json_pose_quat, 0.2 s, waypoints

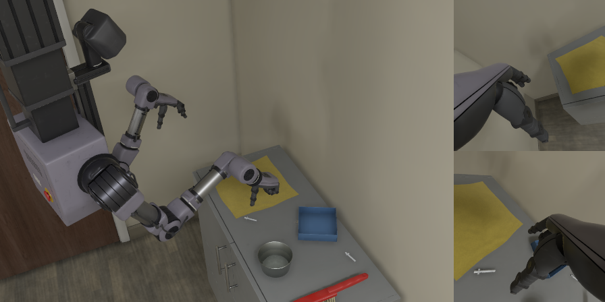R 592 -192 134, 0 0 -100, 100 0 0, 72, tips 15 -12 123, 26 105 125, 5 44 75, -11 40 66, -27 37 60. L 507 263 282, 0 0 -100, -100 0 0, 96, tips 15 12 123, 26 -105 124, 5 -106 125, -16 -106 122, -40 -102 103. Base. Camera -299 -1241 1453, 45 64 -62, 78 -62 -7
{"right": {"position": [0.592, -0.192, 0.134], "rotation": [0.000, 0.707, 0.707, -0.001], "gripper": 0.072, "thumb": [0.015, -0.012, 0.123], "index": [0.026, 0.105, 0.125], "middle": [0.005, 0.044, 0.075], "ring": [-0.011, 0.040, 0.066], "little": [-0.027, 0.037, 0.060]}, "left": {"position": [0.507, 0.263, 0.282], "rotation": [0.000, 0.707, -0.707, 0.001], "gripper": 0.096, "thumb": [0.015, 0.012, 0.123], "index": [0.026, -0.105, 0.124], "middle": [0.005, -0.106, 0.125], "ring": [-0.016, -0.106, 0.122], "little": [-0.040, -0.102, 0.103]}, "base": [0.000, 0.000, 0.000]}

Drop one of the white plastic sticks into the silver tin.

{"right": {"position": [0.592, -0.193, 0.134], "rotation": [0.000, 0.707, 0.707, 0.000], "gripper": 0.071, "index": [0.026, 0.105, 0.124], "middle": [0.005, 0.043, 0.075]}, "left": {"position": [0.508, 0.262, 0.282], "rotation": [0.000, 0.707, -0.707, 0.000]}, "base": [-0.012, 0.026, 0.046]}
